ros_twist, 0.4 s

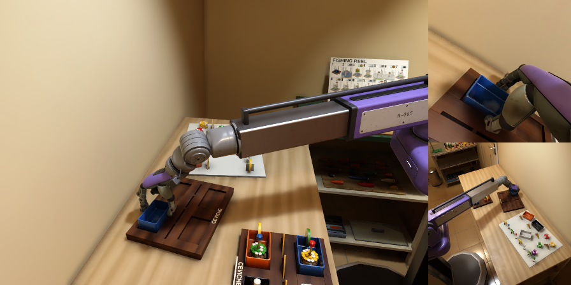R 825 343 48, -1 4 -100, 99 -11 -1, 63, tips 14 8 122, 24 86 123, 6 86 123, -8 30 75, -18 31 67. Base. Camera 522 957 599, 20 -87 -46, -97 -23 1

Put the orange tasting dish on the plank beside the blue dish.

twist: {linear: {x: -0.001, y: 0.000, z: 0.012}, angular: {x: 0.00, y: 0.00, z: 0.00}}
gripper: {position: 0.063}
thumb: {thumb_x: 0.000, thumb_y: 0.000, thumb_z: 0.000}
index: {index_x: 0.000, index_y: 0.000, index_z: 0.000}
middle: {middle_x: 0.000, middle_y: 0.000, middle_z: 0.000}
ring: {ring_x: 0.000, ring_y: 0.001, ring_z: 0.002}
little: {little_x: 0.000, little_y: 0.000, little_z: 0.000}
cmd_vel: {linear: {x: 0.000, y: 0.000}, angular: {z: 0.000}}
